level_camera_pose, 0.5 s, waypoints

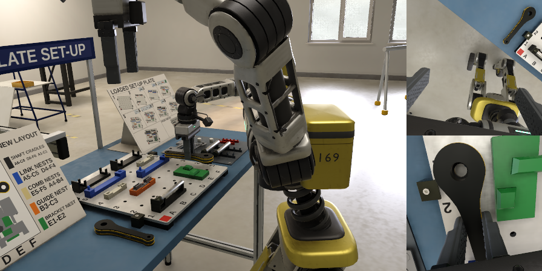R -67 471 1216, 0 100 0, -36 0 -93, 20. L -142 90 649, 0 100 0, 6 0 100, 110. Base. Camera 1403, -1 31 95, 100 4 0
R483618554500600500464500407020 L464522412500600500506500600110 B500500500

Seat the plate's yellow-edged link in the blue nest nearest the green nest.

R469614554500600501529501404010
